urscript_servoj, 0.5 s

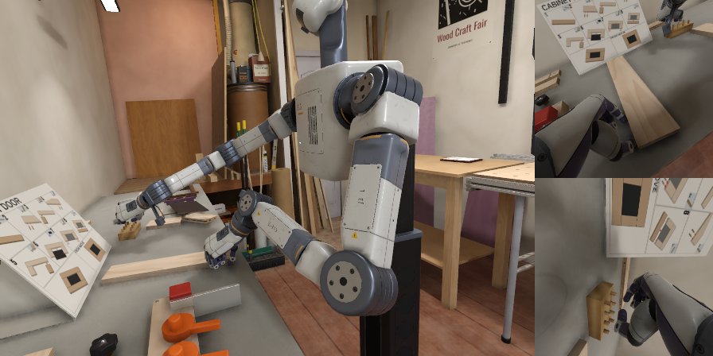R joints 59 45 -79 70 4 -51 25, 717 -449 67, 25 -78 -57, 95 30 0, 6, tips 17 32 106, 18 62 108, 6 44 75, -10 40 66, -21 39 60. L joints 22 20 -67 117 0 -76 77, 397 -60 15, -2 -34 -94, -100 6 0, 19, tips 15 -23 124, 15 -70 126, 6 -44 74, -10 -40 66, -22 -39 59. Torso joints 784. Base. Camera 428 682 386, -24 -95 -18, -96 26 -8
servoj([1.0313, 0.7790, -1.3847, 1.2134, 0.0708, -0.8979, 0.4301]) # right
rq_move(238) # right
set_thumb([0.017, 0.032, 0.106]) # right
set_index([0.018, 0.062, 0.108]) # right
set_middle([0.006, 0.044, 0.075]) # right
set_ring([-0.010, 0.040, 0.066]) # right
set_little([-0.021, 0.039, 0.060]) # right
servoj([0.3816, 0.3510, -1.1654, 2.0391, -0.0059, -1.3193, 1.3353]) # left
rq_move(204) # left
set_thumb([0.015, -0.023, 0.124]) # left
set_index([0.015, -0.070, 0.126]) # left
set_middle([0.006, -0.044, 0.074]) # left
set_ring([-0.010, -0.040, 0.066]) # left
set_little([-0.022, -0.039, 0.059]) # left
set_torso([0.784])
set_base([0.000, 0.000, 0.0000])

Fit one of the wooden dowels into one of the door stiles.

servoj([1.0043, 0.7404, -1.4131, 1.1365, 0.0201, -0.8571, 0.5039]) # right
rq_move(239) # right
set_thumb([0.017, 0.031, 0.106]) # right
set_index([0.017, 0.062, 0.108]) # right
set_ring([-0.010, 0.041, 0.066]) # right
servoj([0.3811, 0.3509, -1.1656, 2.0363, -0.0060, -1.3171, 1.3356]) # left
set_thumb([0.015, -0.023, 0.125]) # left
set_middle([0.006, -0.044, 0.075]) # left
set_ring([-0.010, -0.040, 0.067]) # left
